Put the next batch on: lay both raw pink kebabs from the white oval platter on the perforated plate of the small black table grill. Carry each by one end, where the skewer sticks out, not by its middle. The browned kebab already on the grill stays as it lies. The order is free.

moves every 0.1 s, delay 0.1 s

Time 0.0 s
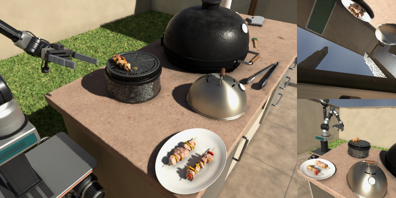C538 R436601441591507460535535587128e321533433

hold
R507501497
R517503493501501501500
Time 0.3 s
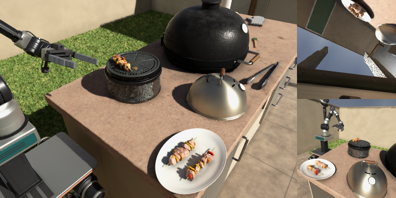C538 R436601441591507460535535587128e321533433

R531506486502505504500
R543510480505510507500
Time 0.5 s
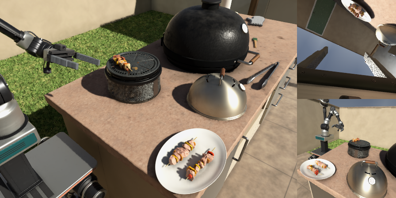C538 R440602439591508459536535587128e322533435

R550513476509515511500
R549515474512520514493
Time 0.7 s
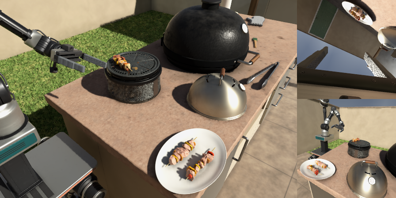C538 R448604436587513453540534585128e327533439

R546516475515522516500
R543517477517523515488
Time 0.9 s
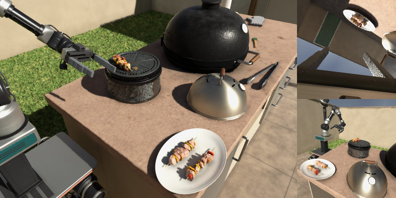C538 R455606433581522446546533583122e338532443

R542518479519523513500
R541519480520524512486
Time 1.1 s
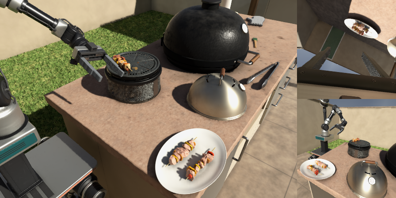C538 R463609428570535437555530578110e349531445

R541519480521524510500
R541520481522524509486
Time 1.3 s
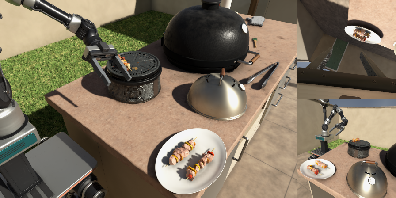C538 R472613424553551432567525570096e361531447

R542520482523523506500
R542520483523523504487
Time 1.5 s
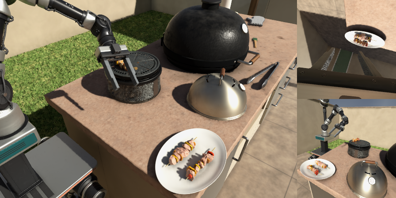C538 R480617421539562432576520562082e373533448

R542520483523523502500
R542521484523523501486
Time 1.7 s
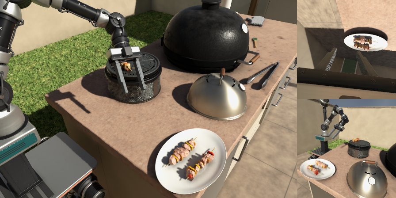C538 R485619419530570435582516555069e385536447

R543521485523524499500e559522481
R543522485523524496487e555523478
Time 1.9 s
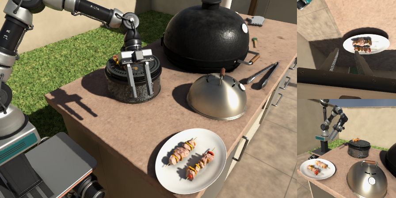C538 R495624416517581444591509541055e397539445

R544522486523524494500e551523474
R544522486522524492492
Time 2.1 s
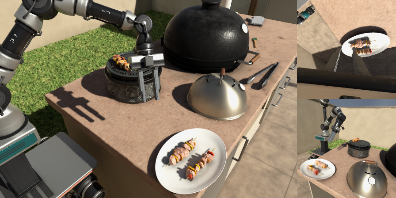C538 R503628414511588454596502527042e407544442

R545522486521524490500
R546523486520524488500
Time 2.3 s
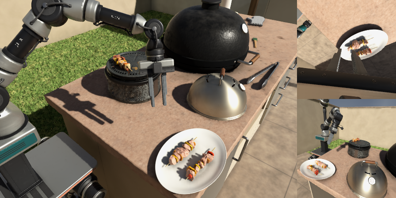C538 R511632411509593465599495512034e416548437

R546523486520524487500
R547523486519524485500
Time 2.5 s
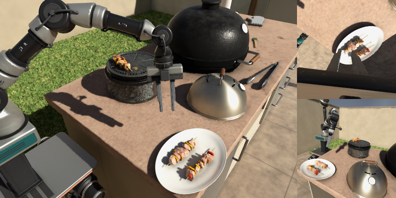C538 R519636409511596475599488496034e424552431

R547524486517524484500
R548525486515524482497
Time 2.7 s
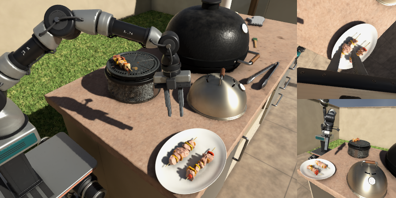C538 R528640407516598485596481479034e429556426

R548527484513524481500
R549529483512524480500
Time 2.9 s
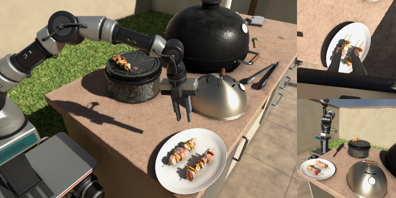C538 R537645405524597491589474463031e433559422

R548533483509522482500
R547537484507517485500e520537492
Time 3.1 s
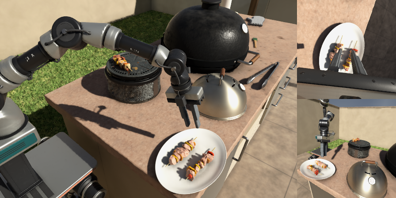C538 R546650402534594494580468449031e436562419

R539537486504511490500
R528533490502506494500
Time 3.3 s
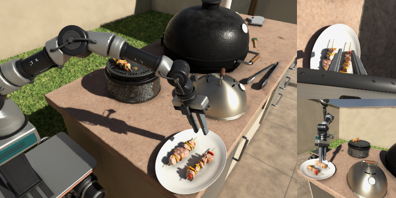C538 R554656399541591494571465439031e440569418

R516523495
R507513499
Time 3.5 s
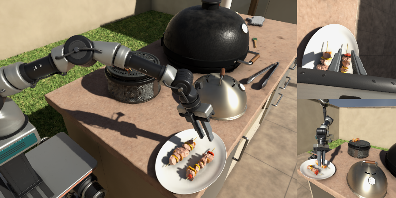C538 R559662397543590494568463437031e443576416

hold
hold
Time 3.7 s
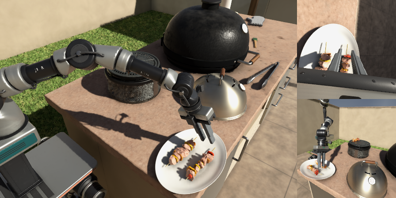C538 R560664397543590494568463436031e444579415

hold
R500501500499500500496
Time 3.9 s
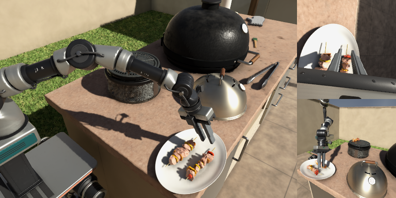C538 R560664397544590494568463437031e444579415

R505509498
R510518496500500500484
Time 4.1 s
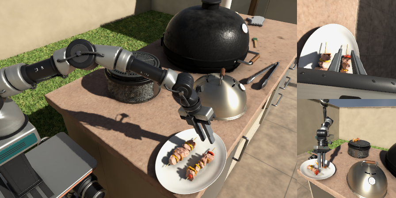C538 R560664397544590493568462437027e444579415

R513525494
R514527495
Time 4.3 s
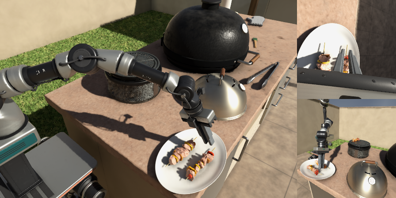C538 R561667397544590493568462437014e446583414

R512524497
R510520498
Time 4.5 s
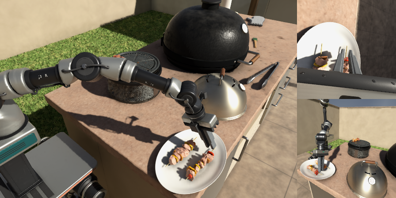C538 R564673396543590493568463437014e448589411

R507513499
R505509499
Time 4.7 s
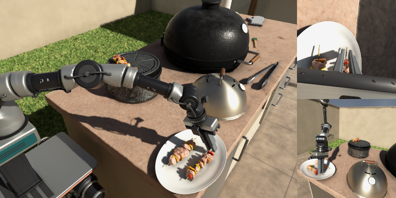C538 R566676396543590493568463437014e449594409

R503507499
R503505500500499500500
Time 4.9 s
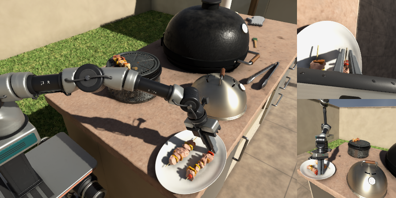C538 R567677395544590493568463437014e449597407

R502503500
hold
